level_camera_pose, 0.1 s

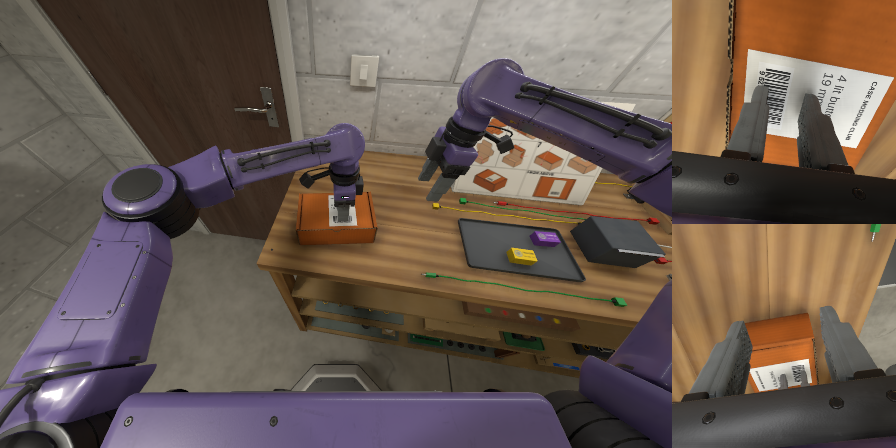R 223 365 399, -14 99 -1, 4 -1 -100, 60. L 18 467 405, 0 100 1, -4 -1 100, 28. Base. Head 0 52. Camera 557, 0 79 61, 100 0 0
R556591350486599499504499400060 L505617351500600501496499600028 B500500500 E500500

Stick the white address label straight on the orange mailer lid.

L498607351501600500496500600028 E501499
